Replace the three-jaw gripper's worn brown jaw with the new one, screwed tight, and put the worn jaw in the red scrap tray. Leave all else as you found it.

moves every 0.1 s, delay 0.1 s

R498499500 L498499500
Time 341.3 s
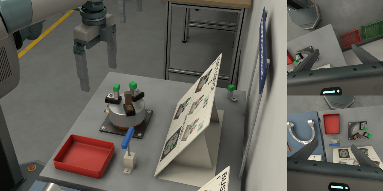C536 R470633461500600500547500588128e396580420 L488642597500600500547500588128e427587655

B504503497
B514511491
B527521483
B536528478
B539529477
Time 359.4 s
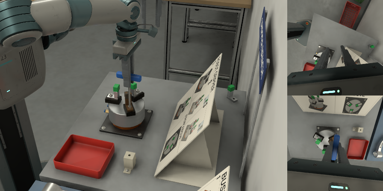C536 R489663498500600499475499403017e426581442 L509638562500600500597500525044e490607637

R498500500500437500500
R498500499500436501500
R498500499500436501500
R498500499501436501500e509522492
R497500499501436500500
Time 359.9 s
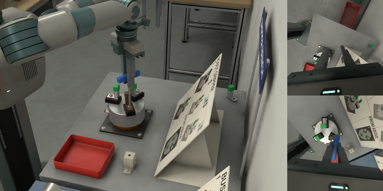C536 R489663498500600499567499425017e430591436 L509638563500600500597500525044e490607637

R497500499500436500500
R497500499500436500500
R498500499500437501500
R498500499500437501500
R498500499500437501500
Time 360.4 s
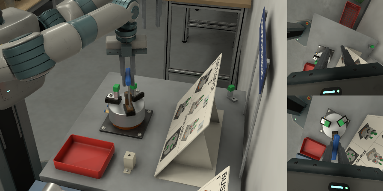C536 R489663498501600500599499514017e433599433 L509638563500600500597500525044e490607637

R498500499500436501500e507517500
R498500499500436501500
R498500499499436500500
R498500499499436500500
R498500499499436500500
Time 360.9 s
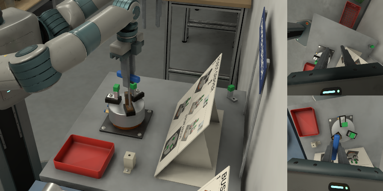C536 R489663498500600500544499590017e435607432 L509638563500600500597500525044e490607637

R499500499499436501500
R499500500499440501500
R499500500500458500500
R498500500500479500500
hold
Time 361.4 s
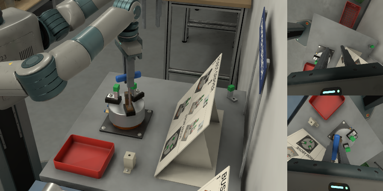C536 R489662498500600500457500590017e438613432 L509638562500600500597500525044e490607637

hold
hold
R498496500499508500500e499493503
R498492500500519500500
R498491499500538500500
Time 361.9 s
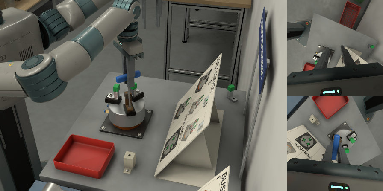C536 R489662498500600500453500588017e437613432 L509638562500600500597500525044e490607637

R498493499500553500500
R498497499500563500500
R498498500500567500500
R498499500500568500500e495484503
R498499500500568500500
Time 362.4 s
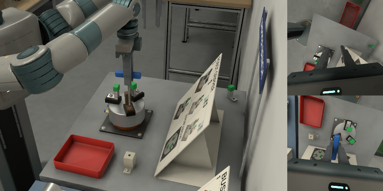C536 R489660497500600500528500596017e436607432 L509638562500600500597500525044e490607637

R498498500500568500500
R498498500500568500500
R498498500500568500500
R498499500500568499500e494482505
R498499500500568499500
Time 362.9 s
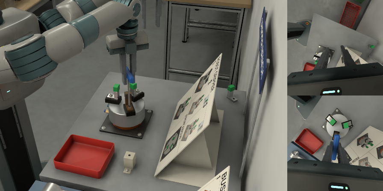C536 R489660498499600500597501524017e433599434 L509638562500600500597500525044e490607637

R498498500500568499500
R499498500501568500500e493481509
R499499500501568500500
R499499500500568500500
R498499500500568500500
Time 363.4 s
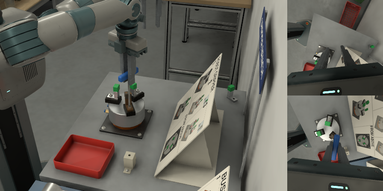C536 R489661498499600500569501428017e429590436 L509638562500600500597500525044e490607637

R498498501500568500500
R499498500500568500500e492477517
R499498500499568500500
R499498499499568500500
R499499500500568499500
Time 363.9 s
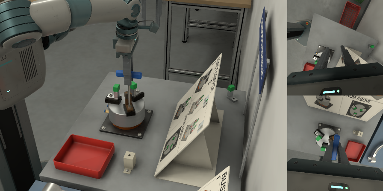C536 R489661498499600500472500404017e425580442 L509638562500600500597500525044e490607637

R499499499500568499500
R499498499500568500500
R499498499500566500500
R499499500500553500500
R499500500500537500500
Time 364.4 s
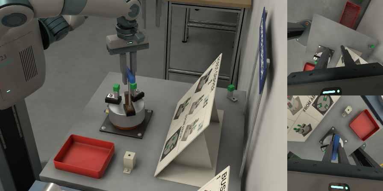C536 R489661498500600500403500475017e420570452 L509638562500600500597500525044e490607637

R498500500500520500500
R498500499
hold
hold
R498499500500500500500
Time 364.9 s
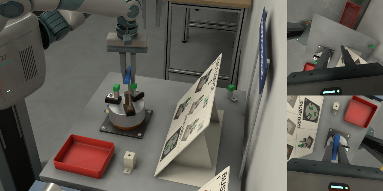C536 R489661498500600500400500509017e419568456 L509638562500600500597500525044e490607637

hold
R499501500
R499502499
R499504499
R498504500500497500500
R498503500500478499500
R498500500500456499500
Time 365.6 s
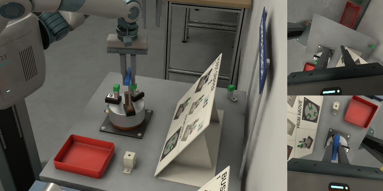C536 R489662498500600500400500509017e419568456 L509638562500600500597500525044e490607637

R498500500500440500500e511520478
R499500500501435500500
R498500499501434500500
R498500499501433500500
R498500500501433500500
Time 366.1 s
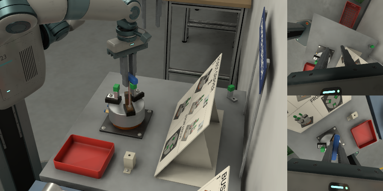C536 R489663498500600499426500433017e423575447 L509638562500600500597500525044e490607637

R498500500500433500500e512525484
R498500500500433500500
R498500499501433500500
R498500499501434500500
R498500499501434501500e510524489
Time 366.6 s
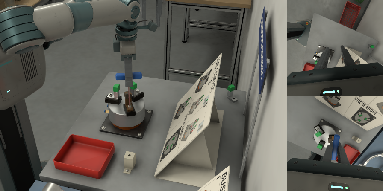C536 R489662498500600499519499402017e428585439 L509638563500600500597500525044e490607637

R498500499500434500500
R498500500500433500500
R498500500500433500500
R498500499500433501500
R498500499500434501500e509521496
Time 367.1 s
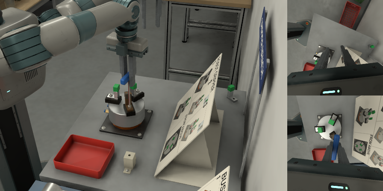C536 R489662498501600500594499465017e431595434 L509638563500600500597500525044e490607637

R498500499500434501500
R498500499500433500500
R498500499500433500500
R498500499500433500500e507517500
R498500499500434500500
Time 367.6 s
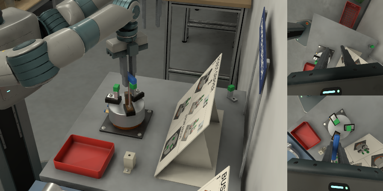C536 R489662498500600500579500562017e434603432 L509638563500600500597500525044e490607637

R498500500499434500500
R499500500499433500500
R499500500499433500500
R499500499500437500500
R498500499500456500500
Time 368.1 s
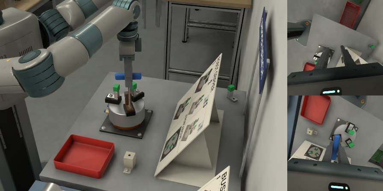C536 R489662498500600500488500599017e437610432 L509638563500600500597500525044e490607637

hold
R498501500499493500500
hold
hold
R498500499500501500500
